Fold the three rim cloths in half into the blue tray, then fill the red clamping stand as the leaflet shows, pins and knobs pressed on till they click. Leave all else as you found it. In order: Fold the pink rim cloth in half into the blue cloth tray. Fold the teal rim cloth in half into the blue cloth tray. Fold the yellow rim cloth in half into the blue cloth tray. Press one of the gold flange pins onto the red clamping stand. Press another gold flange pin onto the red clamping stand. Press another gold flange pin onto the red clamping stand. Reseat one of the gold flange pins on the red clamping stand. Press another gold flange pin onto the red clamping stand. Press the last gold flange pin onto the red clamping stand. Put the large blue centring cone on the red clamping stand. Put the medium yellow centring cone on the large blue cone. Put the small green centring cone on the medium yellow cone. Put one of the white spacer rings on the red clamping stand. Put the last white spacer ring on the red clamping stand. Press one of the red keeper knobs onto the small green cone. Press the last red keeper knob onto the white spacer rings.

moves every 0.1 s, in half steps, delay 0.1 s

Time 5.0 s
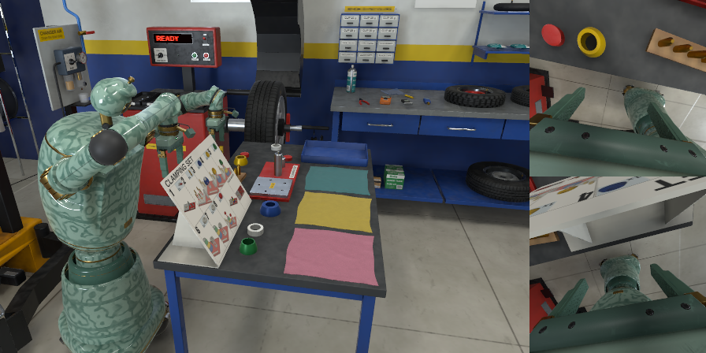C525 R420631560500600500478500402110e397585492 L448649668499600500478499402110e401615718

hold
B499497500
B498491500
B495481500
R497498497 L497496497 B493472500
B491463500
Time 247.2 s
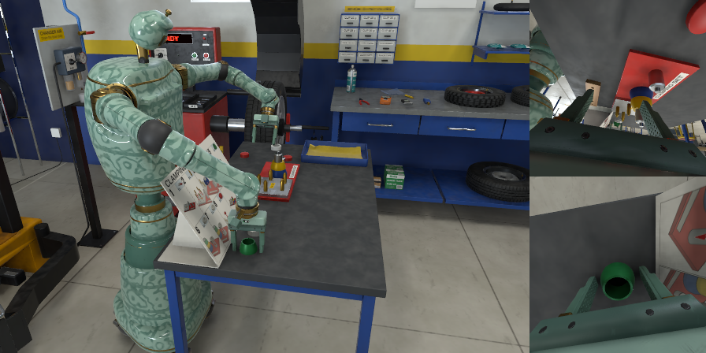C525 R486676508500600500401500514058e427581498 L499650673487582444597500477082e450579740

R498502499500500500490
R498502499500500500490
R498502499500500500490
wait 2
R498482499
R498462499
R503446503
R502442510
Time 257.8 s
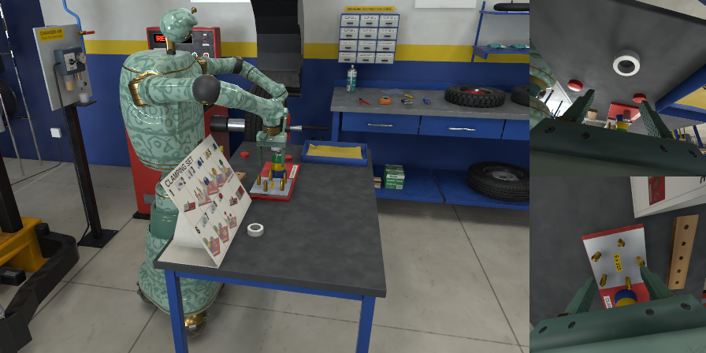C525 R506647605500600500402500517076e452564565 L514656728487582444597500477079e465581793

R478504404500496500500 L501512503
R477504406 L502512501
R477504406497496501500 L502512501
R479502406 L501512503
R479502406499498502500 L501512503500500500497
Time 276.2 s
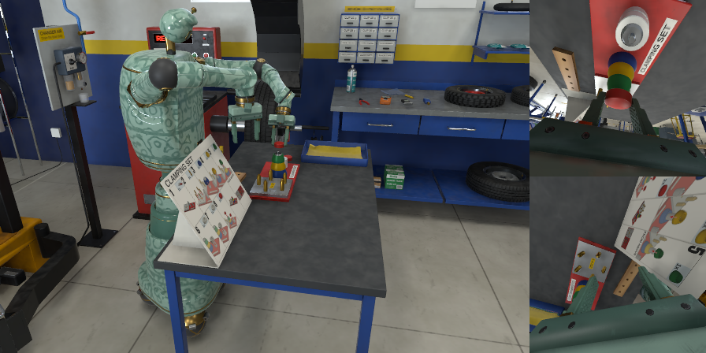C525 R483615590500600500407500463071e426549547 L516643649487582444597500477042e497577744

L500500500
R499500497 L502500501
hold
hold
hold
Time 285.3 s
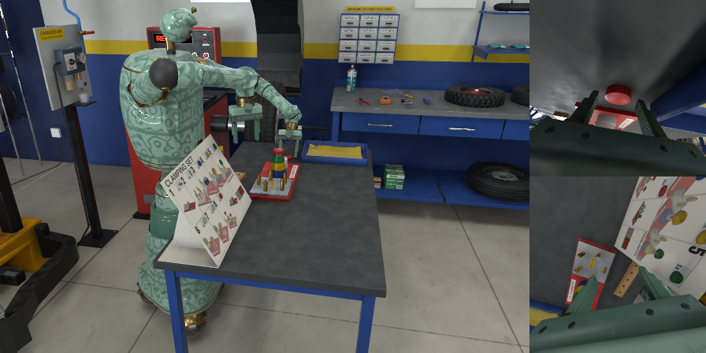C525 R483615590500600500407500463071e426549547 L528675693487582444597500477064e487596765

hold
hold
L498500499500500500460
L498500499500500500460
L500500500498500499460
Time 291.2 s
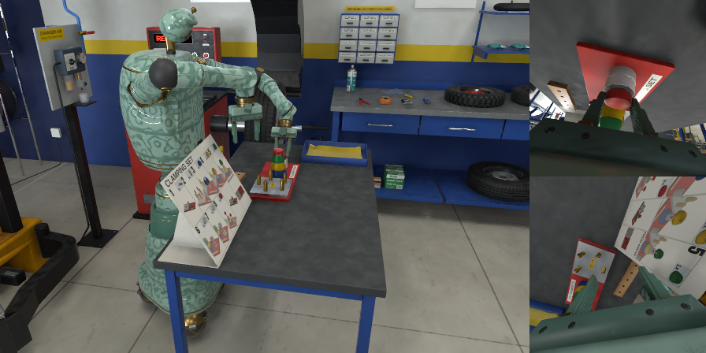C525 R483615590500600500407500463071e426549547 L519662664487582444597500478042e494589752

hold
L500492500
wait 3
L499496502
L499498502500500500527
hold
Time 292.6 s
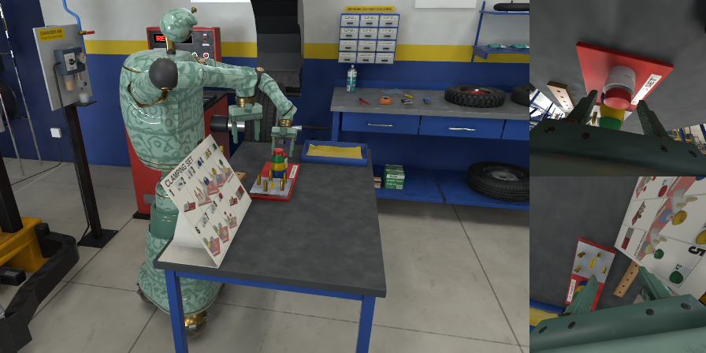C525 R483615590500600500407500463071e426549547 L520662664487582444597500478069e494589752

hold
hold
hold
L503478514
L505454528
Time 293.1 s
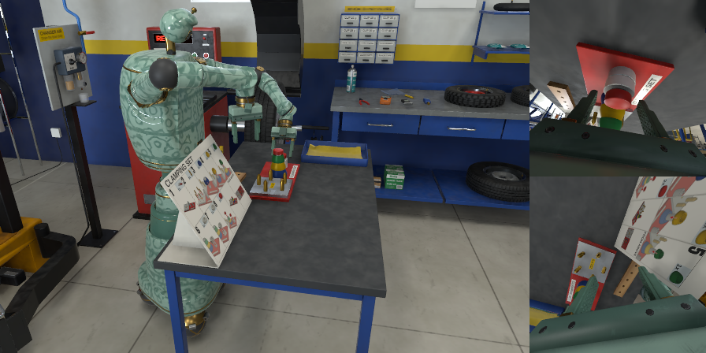C525 R483615590500600500407500463071e426549547 L520662664487582444597500478069e494588752

L509434545
L511428557500502500504
L512430566
L510434569500500500503
L508438573
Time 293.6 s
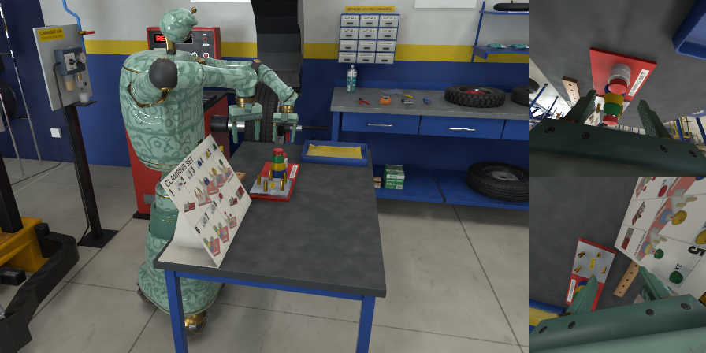C525 R483615590500600500407500463071e426549547 L522647676487582444597500477073e491580763

L510440574500500500503
L510440574
L510440574502502501504
L508440573
L508440573502500501503
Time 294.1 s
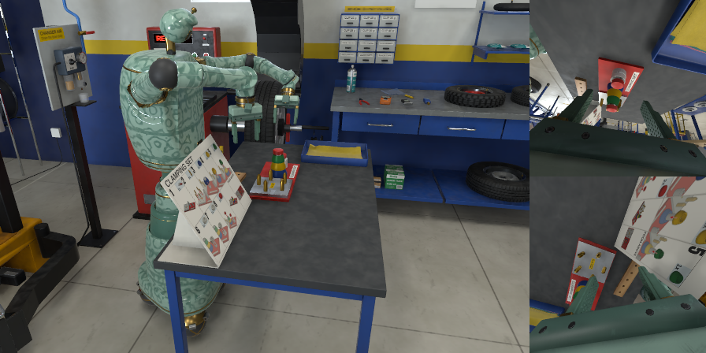C525 R483615590500600500407500463071e426549547 L525631694488582444597499478084e483574777

L510440574499500502500
L510440574499500502503
L510440574
L508444568
L506464544
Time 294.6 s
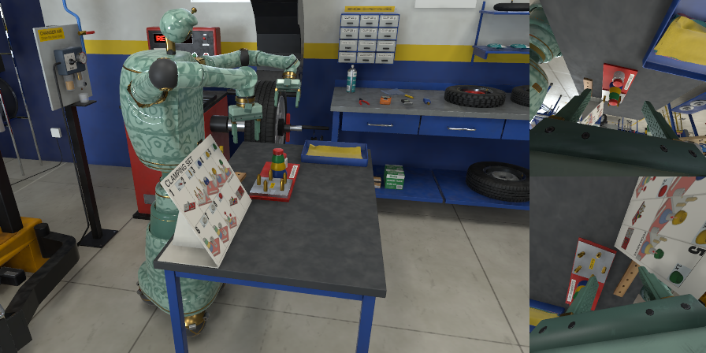C525 R483615590500600500407500463071e426549547 L527616713488582444598500478090e475569785

L502486516
hold
hold
hold
hold
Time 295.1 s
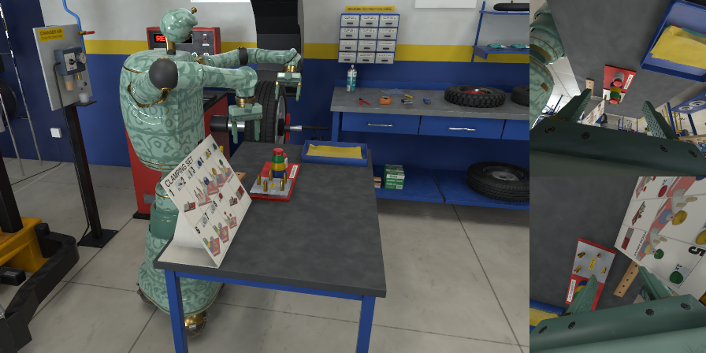C525 R483615590500600500407500463071e426549547 L528611718487582444597500478090e473568787

hold
hold
hold
hold
hold
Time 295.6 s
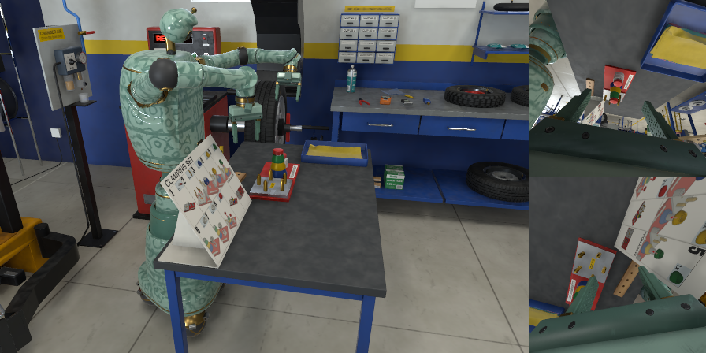C525 R483615590500600500407500463071e426549547 L528611719487582444597500478090e473568787

hold
hold
hold
hold
hold
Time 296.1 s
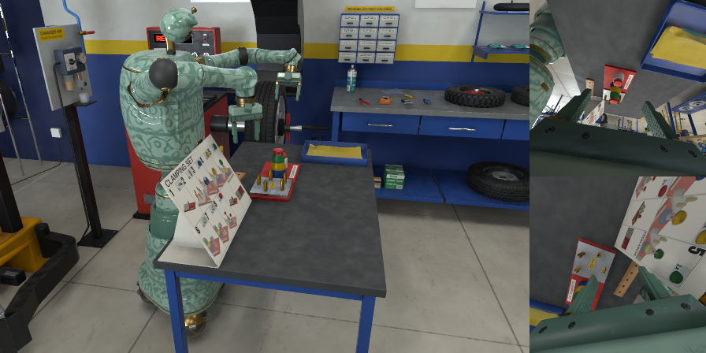C525 R483615590500600500407500463071e426549547 L528611719487582444597500478090e473568787

done
